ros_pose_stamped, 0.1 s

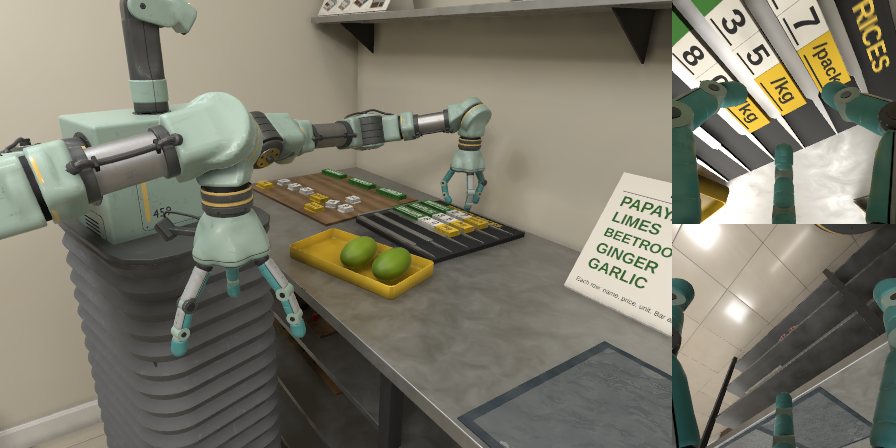R 440 -111 188, 0 0 -100, 0 100 0, 142, tips 0 -82 147, 71 41 147, -71 41 147. L 258 758 99, 0 0 -100, 29 96 0, 67, tips 0 42 147, 36 -21 146, -36 -21 146. Base. Camera 910 -400 523, -66 66 -36, 71 71 0
right_pose: {position: {x: 0.4402, y: -0.1106, z: 0.1878}, orientation: {x: -0.001, y: -1.000, z: 0.000, w: 0.001}}
right_gripper: {position: 0.1421}
right_thumb: {thumb_x: 0.0000, thumb_y: -0.0818, thumb_z: 0.1467}
right_index: {index_x: 0.0707, index_y: 0.0408, index_z: 0.1467}
right_middle: {middle_x: -0.0707, middle_y: 0.0408, middle_z: 0.1467}
left_pose: {position: {x: 0.2578, y: 0.7581, z: 0.0990}, orientation: {x: -0.147, y: -0.989, z: 0.000, w: 0.002}}
left_gripper: {position: 0.0674}
left_thumb: {thumb_x: 0.0000, thumb_y: 0.0422, thumb_z: 0.1468}
left_index: {index_x: 0.0359, index_y: -0.0205, index_z: 0.1464}
left_middle: {middle_x: -0.0360, middle_y: -0.0208, middle_z: 0.1463}
base: {forward: 0.0000, left: 0.0000, turn_left: 0.000}

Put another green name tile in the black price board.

right_pose: {position: {x: 0.4418, y: -0.1115, z: 0.1871}, orientation: {x: -0.001, y: -1.000, z: -0.001, w: 0.002}}
left_pose: {position: {x: 0.2591, y: 0.7580, z: 0.0994}, orientation: {x: -0.147, y: -0.989, z: 0.000, w: 0.003}}
left_thumb: {thumb_x: 0.0000, thumb_y: 0.0423, thumb_z: 0.1468}
left_index: {index_x: 0.0358, index_y: -0.0204, index_z: 0.1464}
left_middle: {middle_x: -0.0362, middle_y: -0.0214, middle_z: 0.1462}
base: {forward: -0.0036, left: 0.0027, turn_left: 0.016}
